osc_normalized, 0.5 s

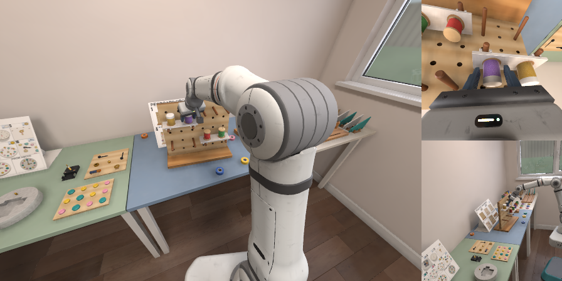R 646 199 284, 55 25 -80, -41 91 -1, 54. Base. Head -5 37. Camera 10 142 614, 80 -7 -60, -9 -100 0

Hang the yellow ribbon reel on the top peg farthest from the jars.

[-0.195, -0.117, 0.241, -0.025, 0.023, -0.007, -0.20, 0.000, 0.000, 0.000, 0.000, 0.000]
